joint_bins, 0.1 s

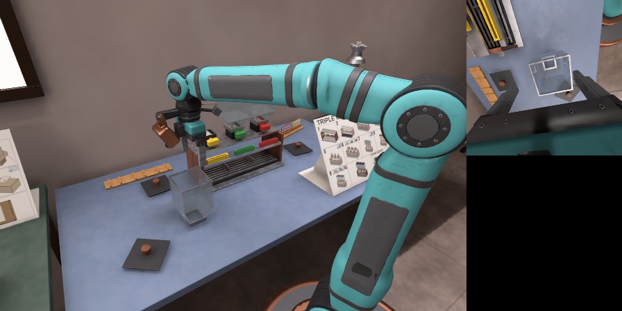R joints -9 -9 106 0 82 -68, 562 77 241, 0 -1 -100, -97 22 0, 110. Base. Camera -47 526 668, 60 -62 -50, -72 -69 -1

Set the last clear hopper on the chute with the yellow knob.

126 128 131 128 125 130 255 128 128 128
